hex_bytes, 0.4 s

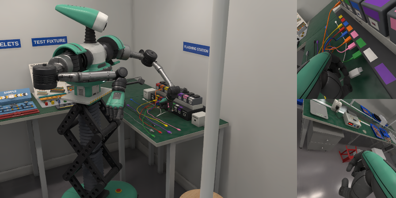R -128 512 1184, 0 100 0, -11 0 -99, 8, tips 18 30 107, 18 64 108, 6 44 74, -10 40 66, -21 39 60. L 134 731 1858, 5 100 4, 51 1 -86, 0, tips 18 -38 106, 19 -52 108, 7 -43 71, -10 -40 63, -21 -39 57. Base. Camera 763, 0 32 95, 100 0 0

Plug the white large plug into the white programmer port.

800800800800800800E9E80080080080080080080080080080080080080080080082E7F8820800800800FEE800800800800800800800800800800800800800800800800800800
